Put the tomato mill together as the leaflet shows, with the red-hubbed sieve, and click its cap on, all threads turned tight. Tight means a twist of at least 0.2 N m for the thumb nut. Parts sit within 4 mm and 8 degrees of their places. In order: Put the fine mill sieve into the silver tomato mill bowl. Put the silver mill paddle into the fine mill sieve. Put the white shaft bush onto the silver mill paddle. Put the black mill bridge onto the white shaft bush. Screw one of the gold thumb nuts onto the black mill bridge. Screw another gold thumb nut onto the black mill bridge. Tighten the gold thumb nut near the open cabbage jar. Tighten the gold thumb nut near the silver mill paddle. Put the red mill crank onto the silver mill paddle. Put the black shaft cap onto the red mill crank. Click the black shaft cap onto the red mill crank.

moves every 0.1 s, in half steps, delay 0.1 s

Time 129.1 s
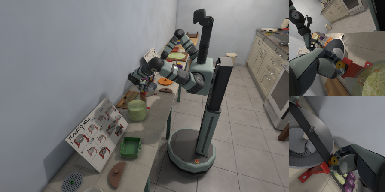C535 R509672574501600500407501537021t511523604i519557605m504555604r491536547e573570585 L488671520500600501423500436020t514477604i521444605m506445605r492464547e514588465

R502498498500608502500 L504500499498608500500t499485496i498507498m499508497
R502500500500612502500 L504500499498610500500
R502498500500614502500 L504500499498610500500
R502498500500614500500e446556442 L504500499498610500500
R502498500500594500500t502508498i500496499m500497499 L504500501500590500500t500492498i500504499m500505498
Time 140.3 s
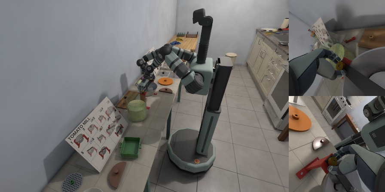C535 R509672574500600500598500483030t513518604i520560605m505560605r492534555e549596575 L488671520500600500563500578030t513482604i520439605m506440605r492466555e534580500

R504498499500502500500
hold
hold
R502500500 L500498500
R504502499t500501500i500499500m500499500 Lt500499500m500501500
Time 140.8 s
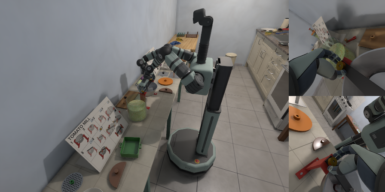C535 R509671574500600500598500482030t513518604i520560605m505560605r492534555e549597575 L488671520500600500563500578030t513482604i520439605m506440605r492466555e534581500

Rt500505500i500496500m500496500 Lt500496500i500503500m500505500
Ri500495500m500495500 Lt500495500
R502498498t500505500 Lt500501500i500504500
Rt500504499i500499499m500500499 Lt500501500i500503501
Rt501510497i500497498m500497498r500500498 Lt500495499i499500500m500502499
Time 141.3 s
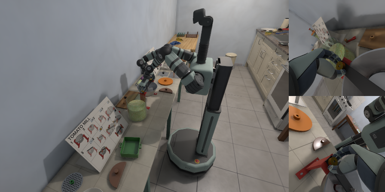C535 R509672574500600500598500482024t513521605i520557605m505557605r492534555e549597575 L488671520500600500563500578025t513482605i520443605m506444605r492466555e534581500

Rt501516495i499493498m500494497 Lt501487497i499502499m499505498r500500498
Rr500500497 Lt501482495i499505498m499508497
R504498499500502500500t501515496i499492498m500493498 L504498497500502500500r500500497
R504498497500538500500r500500498 L501498496500536500500t501484496i500505499m500509497
R504498497500582500500t502515496i499492498r500500498 L499498496500582502500r500500498e496464448
R502498498500606500500m500494498r500500498 L502498498500606502500r500500498
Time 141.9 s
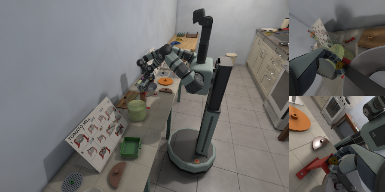C535 R509672574500600500593500463021t512522604i520556605m505555604r492534552e551596581 L488671520501600500576500565021t514479604i519445604m505445605r492466552e534576495

R502498498500612500500 L502498498500612502500t500483495m500507497r500500498
R502498498498610500500r500500498 L500500498500612500500r500500498
R502500498498608502500 L500500498502610500500
R500500498500604500500 L500500498502606502500t499484496r500500498
R500498498500602500500t504516495r500501499 L500500498502604502500e465514387
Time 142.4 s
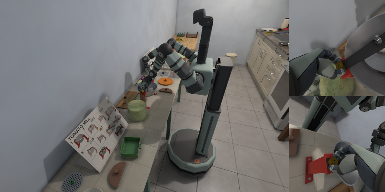C535 R509672574500600500509500400021t512522604i520556605m505555604r492534549e566587598 L488672520500600499592499461021t514478604i520445605m505445605r492466549e529570468

R500498498498604500500e562472545 L500500498500606502500
R500500500498608502500 L500498498500610502500r500499499
R500500500500610500500 L498498498502612502500
R500498500500610500500r500501499 L498500500502614500500
R500500500500612500500 L498500500502616502500
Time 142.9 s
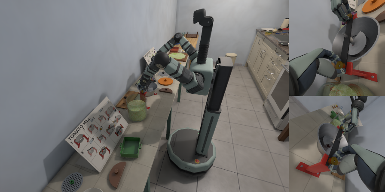C535 R509672574501600500421500439021t513522604i520556605m505555604r492535548e580579605 L488672520501600499517499402021t514478604i520445605m505445605r492465548e521578450

R500500500500612500500e495468462 L498498500502614502500t498484495r500499499
R500500500500608502500 L498498500500610502500
R500500500500606502500e456474421 L500500500500608502500
R500498500500604500500 L502498500500606500500
R500498500500606500500 L502498500500606500500
